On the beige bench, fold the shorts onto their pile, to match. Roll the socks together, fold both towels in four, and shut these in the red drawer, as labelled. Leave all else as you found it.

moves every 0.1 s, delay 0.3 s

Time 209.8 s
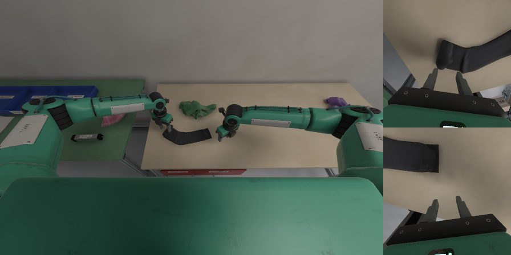C558 R545666339500600499586501550045e628584307 L458670356506599484591489461046e381585317 E500557

L498501501489486498497
L498501500489486497500
L499501500489486497497
L498500501489487498500e505505501
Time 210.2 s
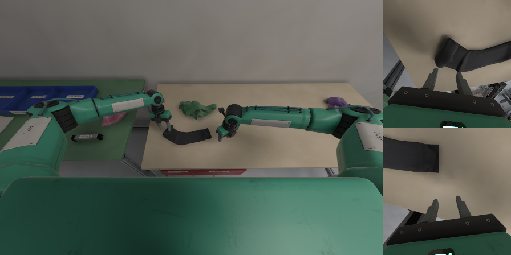C558 R545666339500600499586501550045e628584307 L457671356513595471596480481046e383588316 E500557

L499501501489487498500
L500500501489486497500
L499500501488486497497
L499500501488487497500
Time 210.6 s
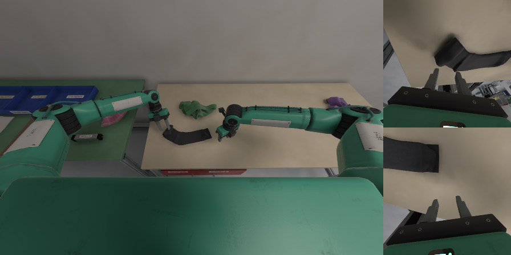C558 R545666339500600499586501550045e628584307 L456672357526587458597475508042e384591316 E500557

L500501501489486497500
L499500502489486498500
L498500502489486498500
L499500502489486497500
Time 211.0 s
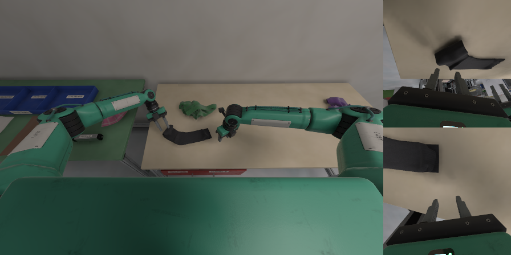C558 R545666339500600499586501550045e628584307 L456672358540577450591475533039e385595315 E500557

L499500502489487497497
L499500503489487497500e505506500
L500500503489486498500
L499500503488486498500
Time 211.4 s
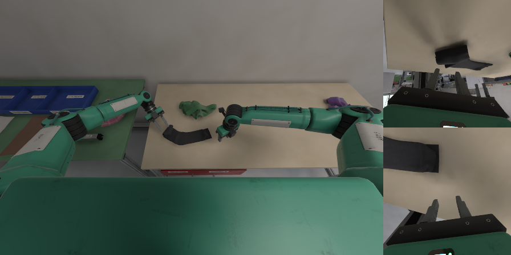C558 R545666339500600499586501550045e628584307 L456673359554566448580479556039e386599313 E500557

L499500503488486497500
L499500503489486497500
L499500503490487497497
L499499503492490498500
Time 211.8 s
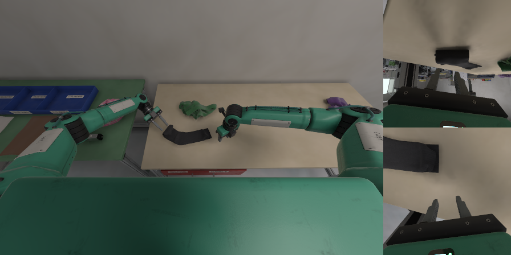C558 R545666339500600499586501550045e628584307 L455673361567555450566488574036e386602311 E500557

L500500501494493499500
L500499500497496499500
hold
L500499499
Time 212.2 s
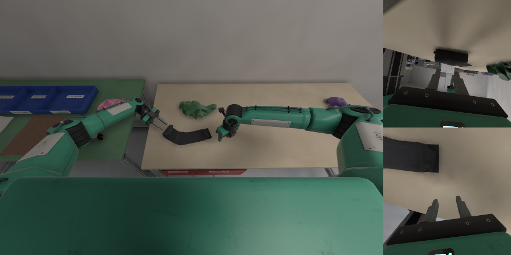C558 R545666339500600499586501550045e628584307 L455674363578544456550498587033e386606309 E500557

hold
hold
hold
L500500499
L501502499
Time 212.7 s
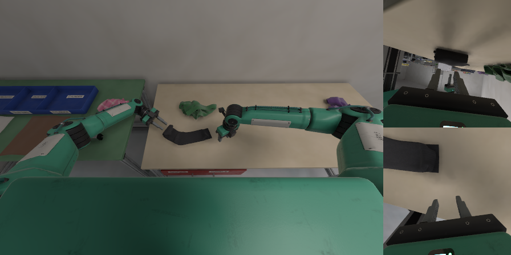C558 R545666339500600499586501550045e628584307 L455674363580543457547500588033e386606308 E500557

L501504498
L501505498
L502505498
L502504498
L502504498
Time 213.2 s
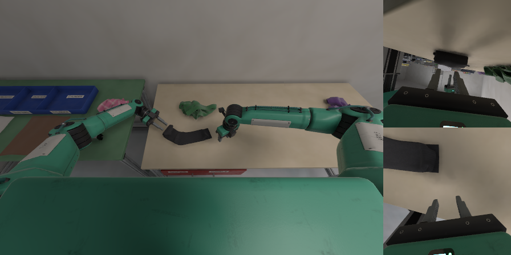C558 R545666339500600499586501550045e628584307 L455675363580543457547500588033e386607308 E500557

L502504498
L503504498
L503502497
L504501497
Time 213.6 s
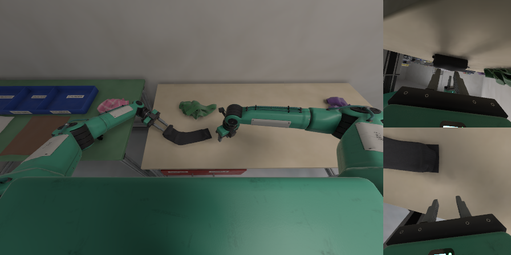C558 R545666339500600499586501550045e628584307 L456678363580543457547500588033e388608308 E500557

L505500497
L505499496
L505499496
L505499496
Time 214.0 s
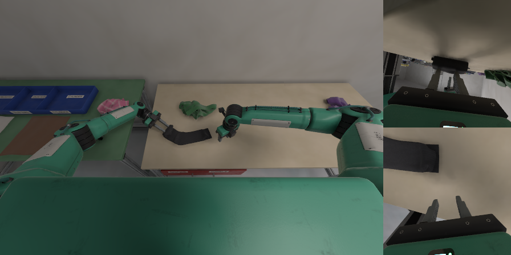C558 R545666339500600499586501550045e628584307 L457679362580543457547500588033e389609308 E500557

L505499496
L505499496
L505499496
L505499496
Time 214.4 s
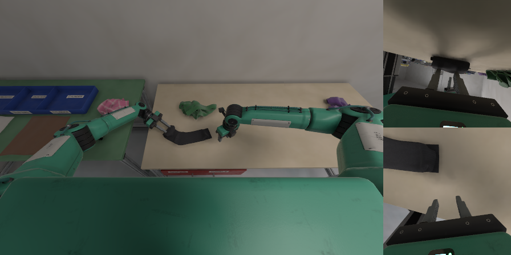C558 R545666339500600499586501550045e628584307 L459679361580543457547500588033e389610308 E500557

L504499496
L505500496
L505500496e504499503
L505500496e504499503
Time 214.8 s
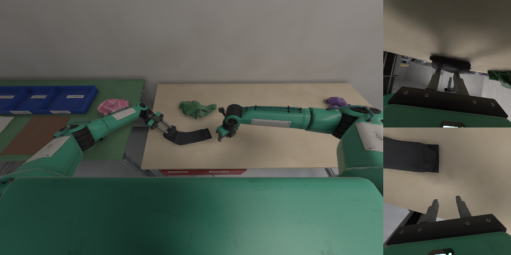C558 R545666339500600499586501550045e628584307 L462679359580543457547500588033e388610307 E500557

L504500497e503501502
L505500496e503502501
L505499496
L505500496
